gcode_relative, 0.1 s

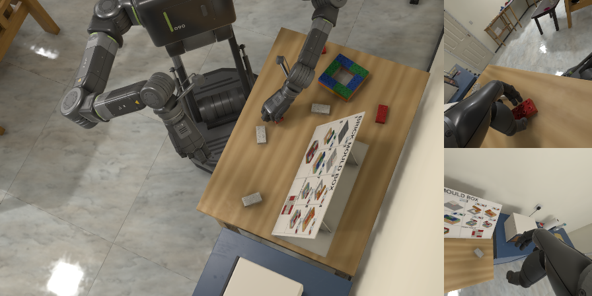R 511 -81 447, 0 0 -100, 97 26 0, 54, tips 15 12 124, 23 81 125, 6 81 125, -10 40 66, -22 39 59. L 305 180 28, 0 -1 -100, -26 96 -1, 34, tips 15 -22 124, 23 -71 125, 6 -71 125, -10 -40 66, -21 -39 59. Base. Camera 1061 42 1801, -36 -4 -93, 27 95 -15

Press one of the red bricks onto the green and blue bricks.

T1 G91 G1 X0.0 Y0.0 Z0.0 A0.0 B0.0 C0.0 S54.1
T2 G91 G1 X0.0 Y-0.4 Z-0.8 A0.0 B0.0 C0.0 S12.8
T2 M100 (thumb) 0.0 -3.4 0.0
T2 M100 (index) 0.0 2.3 0.0
T2 M100 (middle) 0.0 2.5 0.0
